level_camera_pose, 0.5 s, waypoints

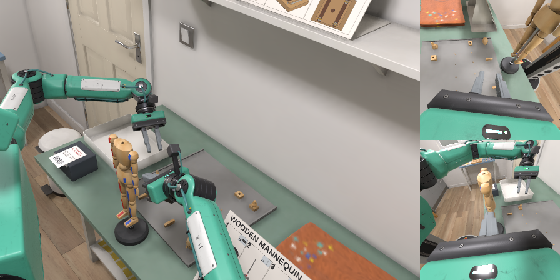R -128 694 758, -61 43 67, 74 -1 68, 0. L -147 813 1039, 27 64 -72, -94 1 -35, 27. Base. Camera 1795, 3 60 80, 100 -5 0
R468674440439543567574499568000 L463703510527564428406501465027 B500500500

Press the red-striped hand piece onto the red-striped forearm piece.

R459651450439543567574499568000 L463728523527565428406501465027
